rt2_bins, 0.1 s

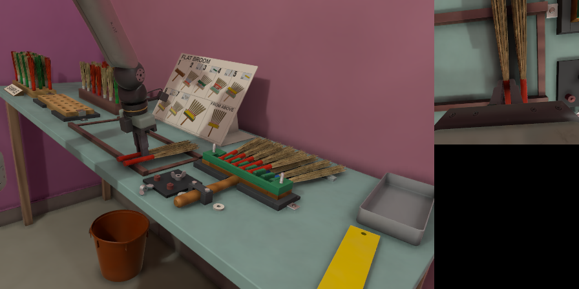R 420 338 28, 14 11 -98, 61 -79 0, 12. Camera 513 -521 373, 13 93 -34, 99 -11 8

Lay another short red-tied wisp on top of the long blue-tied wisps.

0 128 128 135 128 128 128 254
